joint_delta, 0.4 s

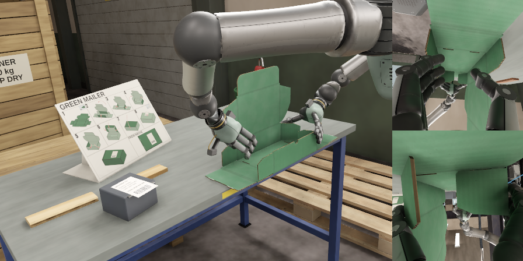R joints 74 52 -115 91 -10 38 -42, 498 -108 56, -3 89 -46, -100 -3 1, 126, tips 0 -94 132, 23 86 139, 0 88 138, -23 86 139. L joints 98 66 -125 109 -33 22 -40, 476 214 104, 5 -65 -76, 100 8 0, 45, tips 0 32 145, 23 -30 147, 0 -30 146, -23 -30 147. Torso joints 762. Base. Camera -277 969 541, 75 -58 -33, -63 -77 -8

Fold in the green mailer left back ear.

R499499500498501501499499t500505504i500494503m500497502r500496502 L476485501423520564463490t500495500i500505500m500505500r500505500 B500500500
